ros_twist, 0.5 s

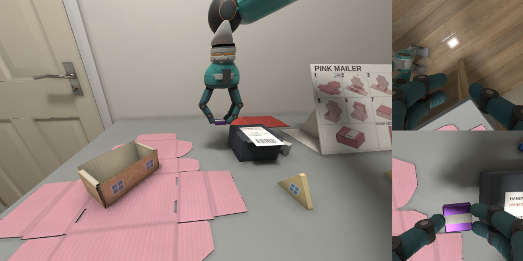R 381 -371 919, 0 -5 -100, -62 -78 4, 29, tips 0 -23 145, 12 23 147, -12 24 146. L 364 288 973, 0 0 -100, 97 23 0, 25, tips 0 22 145, 12 -20 146, -12 -21 147. Base. Head -45 25. Camera 173 -65 1049, 64 -64 -42, -71 -71 0

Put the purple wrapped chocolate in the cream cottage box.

right_twist: {linear: {x: 0.073, y: 0.225, z: 0.000}, angular: {x: 0.03, y: 0.03, z: 0.68}}
right_gripper: {position: 0.015}
right_thumb: {thumb_x: 0.000, thumb_y: 0.000, thumb_z: 0.000}
right_index: {index_x: 0.000, index_y: 0.000, index_z: 0.000}
right_middle: {middle_x: 0.000, middle_y: 0.000, middle_z: 0.000}
left_twist: {linear: {x: 0.000, y: 0.000, z: 0.000}, angular: {x: 0.00, y: 0.00, z: 0.00}}
left_gripper: {position: 0.025}
left_thumb: {thumb_x: 0.000, thumb_y: 0.000, thumb_z: 0.000}
left_index: {index_x: 0.000, index_y: 0.000, index_z: 0.000}
left_middle: {middle_x: 0.000, middle_y: 0.000, middle_z: 0.000}
cmd_vel: {linear: {x: 0.000, y: 0.000}, angular: {z: 0.000}}
head: {pan: 0.00, tilt: 0.00}
